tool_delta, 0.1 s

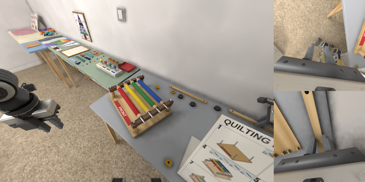R 681 503 251, 9 99 11, 66 -14 74, 21. L -310 348 158, 0 100 0, 96 0 29, 32. Base. Head 0 45. Camera 523, 0 71 71, 100 0 0

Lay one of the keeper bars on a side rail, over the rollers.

R503494461500500500479 L500500500 B500500500
